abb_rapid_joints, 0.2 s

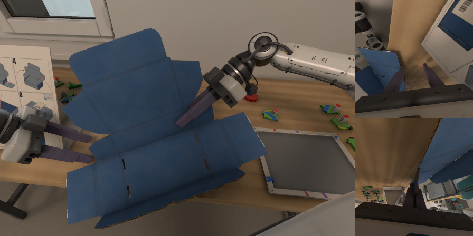R joints 75 67 -76 105 -51 64 -48, 435 -156 110, 0 78 -63, -96 17 22, 3. L joints 74 49 -78 94 -72 64 -50, 498 109 37, 2 -62 -79, 100 4 0, 64. Torso joints 252. Base. Camera 145 -30 443, 65 -26 -71, -37 -93 0
T_ROB_R: MoveAbsJ [74.8,67.4,-75.9,104.8,-51.0,63.6,-47.9], vmax, fine, tool0;
T_ROB_R: g_MoveTo 2.8;
T_ROB_L: MoveAbsJ [74.4,48.8,-78.4,93.7,-71.8,64.0,-50.4], vmax, fine, tool0;
T_ROB_L: g_MoveTo 64.4;
Set_torso [252.4];
Set_base [0.0,0.0,0.0];

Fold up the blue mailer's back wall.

T_ROB_R: MoveAbsJ [73.8,71.0,-75.0,111.2,-56.0,58.8,-52.6], vmax, fine, tool0;
T_ROB_R: g_MoveTo 0.0;
T_ROB_L: MoveAbsJ [74.4,48.8,-78.3,93.8,-71.8,64.0,-50.4], vmax, fine, tool0;
